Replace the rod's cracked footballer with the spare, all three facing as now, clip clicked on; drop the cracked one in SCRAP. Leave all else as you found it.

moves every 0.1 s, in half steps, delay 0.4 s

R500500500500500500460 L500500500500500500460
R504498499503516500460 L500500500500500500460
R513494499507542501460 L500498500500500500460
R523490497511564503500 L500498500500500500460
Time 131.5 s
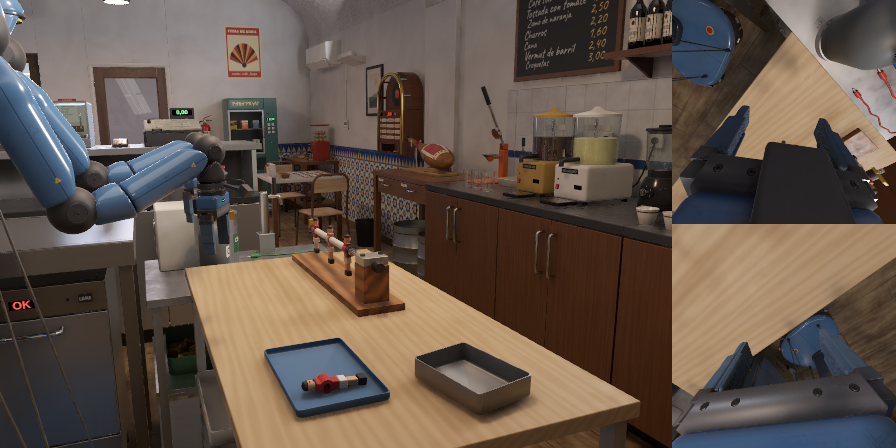C511 R426574570502600502487502401094e364542524 L394574670503600500562498578094e328536627

R527488496513580504460 L500500500500500500460
R530486496516590507460 L499500499500500500463
R530486496515592510460
R530488496515592513460
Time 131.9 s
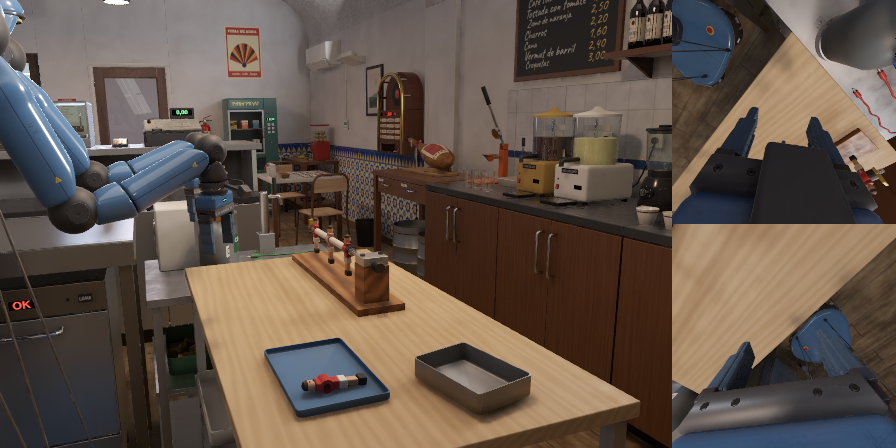C511 R429573569502600506459506409073e365541523 L394574670503600500562498578056e328536627

R530488496517590514470 L500500500
R530486496515590516500 L509494486504508499500
R530486496515590518500 L519486465509520494500
R530486496517590523500 L530478442514530492500
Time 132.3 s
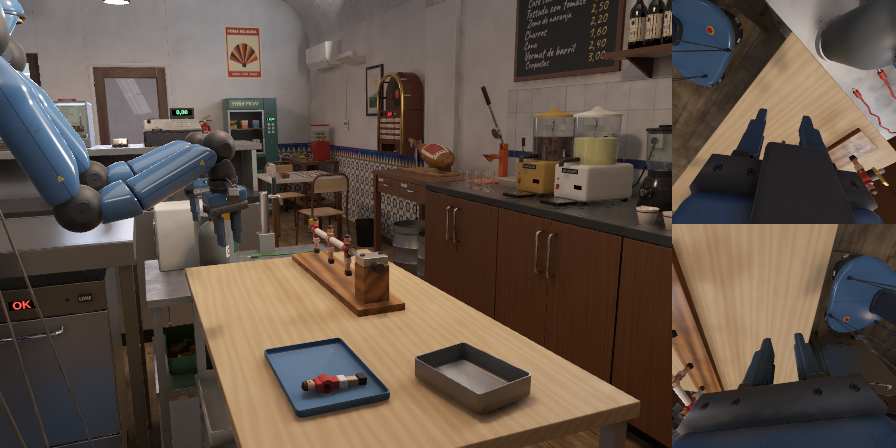C511 R436571568502599516410509458016e369540522 L394574670503600500562498578033e328536627

R530486493517590526500 L540472427518538490500
R530486493517588526500 L544468420523544492500
R530486496515586527500 L544468417524544493500
R530486496517586531500 L544468417524544493500
